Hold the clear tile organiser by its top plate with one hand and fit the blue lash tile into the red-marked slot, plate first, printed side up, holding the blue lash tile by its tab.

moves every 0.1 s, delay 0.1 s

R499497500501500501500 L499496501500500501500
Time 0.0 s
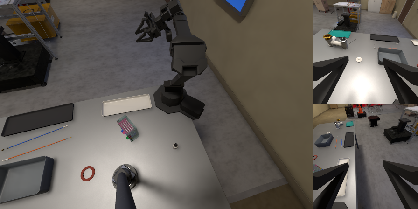C559 R476594400421560488485500599066 L326595191477557579596499529066

hold
R496498498501497500500
R492500495502493499500
R485503490502487498500
R479506485503481497500
R474508479504475496500
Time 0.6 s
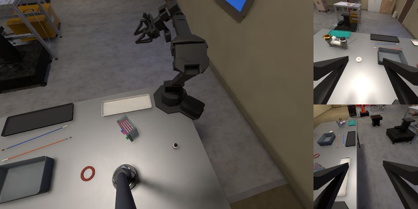C559 R474595398422561483479500598066 L326595191477557579596499529066

R470510472505469495500
R466513464506464495500
R464516456507460494500
R464519448508456495500
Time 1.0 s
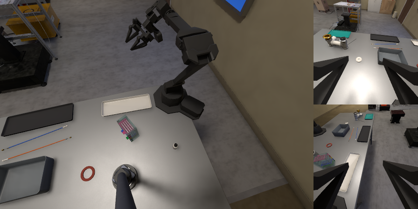C559 R466599389435565462449499586066 L326595191477557579596499529066

R466522439509453495500
R470524432510451496500
R475525425511450497500
R482525421511449499500
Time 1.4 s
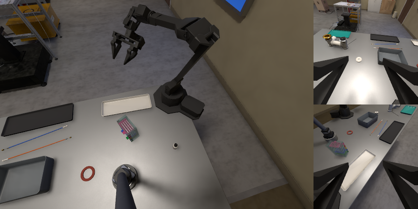C559 R454609367470574440410499543066 L326595191477557579596499529066

R490525420511449500500
R498525421510451501500
R505524424509454502500
R510522429508458502500
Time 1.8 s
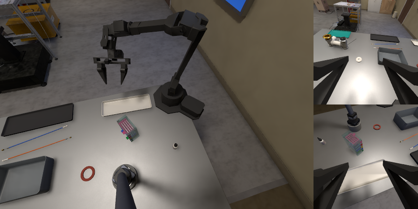C559 R452618341507581442401499488066 L326595191477557579596499529066

R514520437507462503500
R515517446506467503500
R514513456504473504500
R510508467503480503500
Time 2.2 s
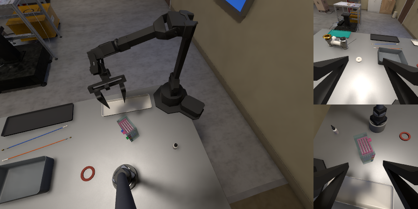C559 R458626321529585456415501448066 L326595191477557579596499529066

R505504479501487503500
hold
hold
R496496497
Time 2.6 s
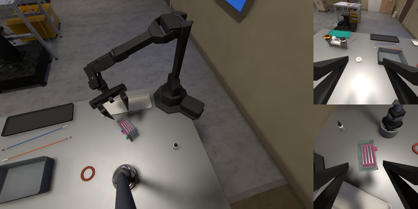C559 R461628315534586462423502436066 L326595191477557579596499529066

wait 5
R499506495501498503500
R502517493502496504500
R505525490502495504500
R507527490501496503500
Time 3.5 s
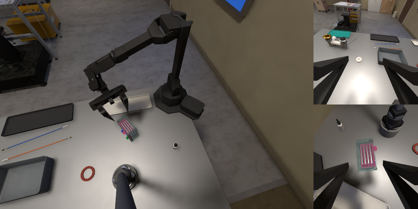C559 R460630314533587463424501435066 L326595191477557579596499529066

R507522491
R506515493
R504508495
hold
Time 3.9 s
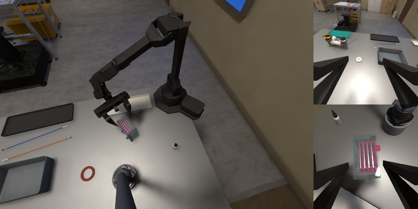C559 R463638311532588466426500432066 L326595191477557579596499529066

R501501498
hold
hold
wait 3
R500497498499499503496
